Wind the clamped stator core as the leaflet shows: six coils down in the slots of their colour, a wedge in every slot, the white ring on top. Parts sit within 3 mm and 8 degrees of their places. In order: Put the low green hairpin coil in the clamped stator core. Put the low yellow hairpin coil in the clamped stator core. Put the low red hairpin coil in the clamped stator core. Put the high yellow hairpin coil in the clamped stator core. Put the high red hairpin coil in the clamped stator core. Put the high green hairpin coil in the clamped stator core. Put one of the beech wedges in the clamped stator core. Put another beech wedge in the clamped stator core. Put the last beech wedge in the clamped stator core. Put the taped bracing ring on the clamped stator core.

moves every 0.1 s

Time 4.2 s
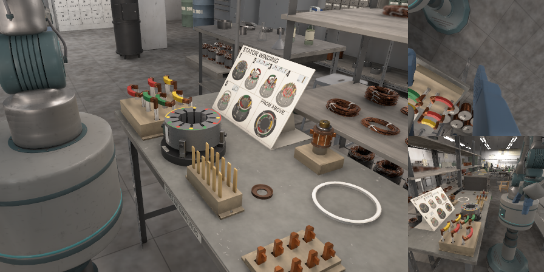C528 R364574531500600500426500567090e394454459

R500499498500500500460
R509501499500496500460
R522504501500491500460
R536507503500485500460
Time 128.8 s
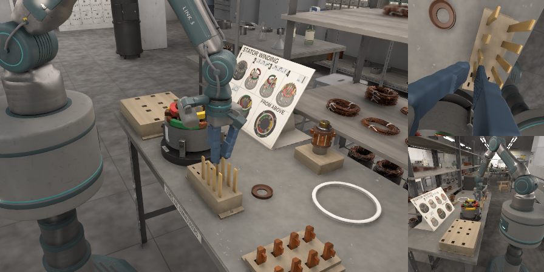C528 R510621442500600500412500453013e455480454

R499498500
hold
R499499500500500500487
hold
hold
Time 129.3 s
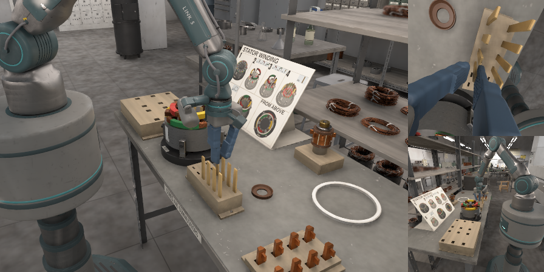C528 R510621442500600500412500453013e455480454

hold
hold
hold
R499496500
R499487500
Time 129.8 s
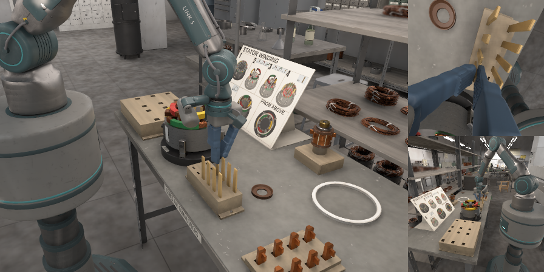C528 R510621442500600500412500453003e455480454

R498475500
R498462500
R499454501
R498451506500504500500
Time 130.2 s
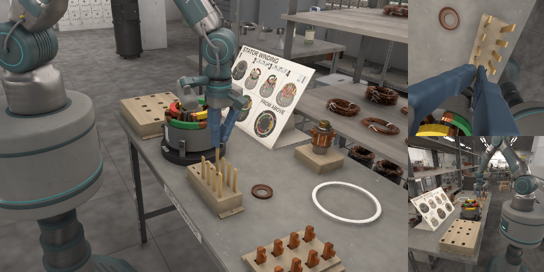C528 R510606443500600500412500453003e446472456

R496453514500509500500
R494458525500514501500
R493464533501519501500
R492470539501523501500
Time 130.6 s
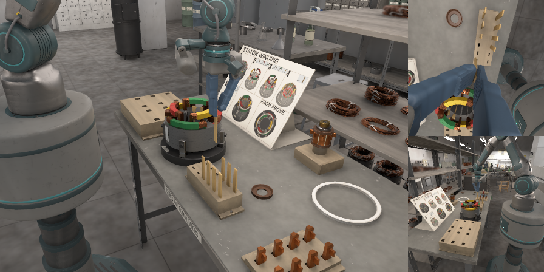C528 R509588453500600500404500472003e436463462

R491475542500526500500
R490479545500527500500
R489482546501527501500
R490485546501528501500
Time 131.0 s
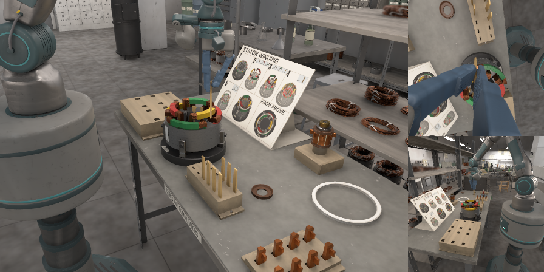C528 R505579472499600499401499512003e428458471

R490488546501528500500
R491496542501525500500
R492505534501520500500
R495518520501513500500
